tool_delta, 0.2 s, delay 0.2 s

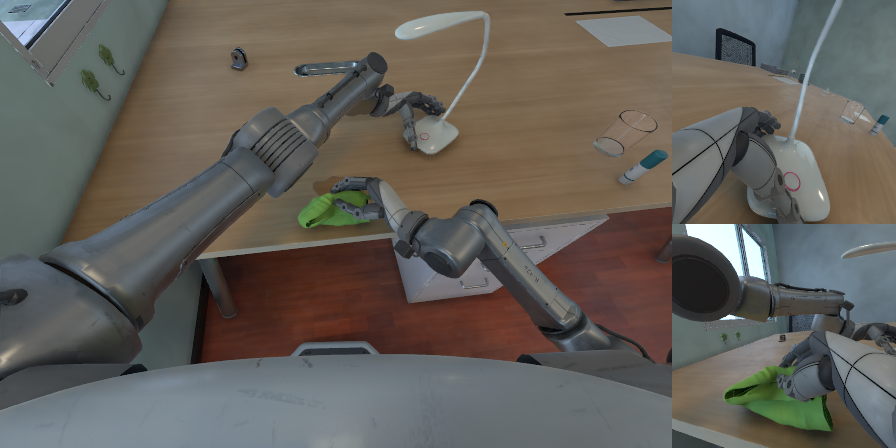R 8 473 331, -79 58 19, -8 -40 91, 2, tips 20 59 129, 25 82 136, 8 73 143, -12 68 133. L 250 500 602, 69 59 -41, -56 9 -82, 104, tips 7 22 128, 25 -126 126, 7 -126 127, -11 -126 124. Camera 526, 0 86 52, 100 0 0

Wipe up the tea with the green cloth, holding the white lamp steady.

R482500517498498502498t502525484i499488497m497465483r500496499 L500500500500500500500t499497502i500502500m500500499r500503502
